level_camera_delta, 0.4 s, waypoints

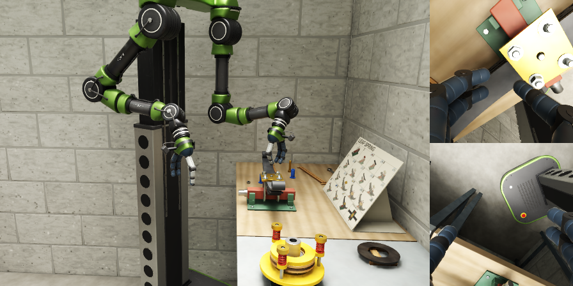R -114 419 1228, -1 100 1, -58 -2 81, 103, tips 0 -61 145, 12 59 147, -12 59 147. L 264 416 1441, -1 100 0, -73 -1 -68, 27, tips 0 23 145, 12 -21 146, -12 -22 146. Base. Camera 1435, 0 23 97, 100 -1 0

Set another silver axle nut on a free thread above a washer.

R492498504500500499501t500500500i500500499m500500499 L492496504500500499499t500500500i500500500m500500500 B412479541
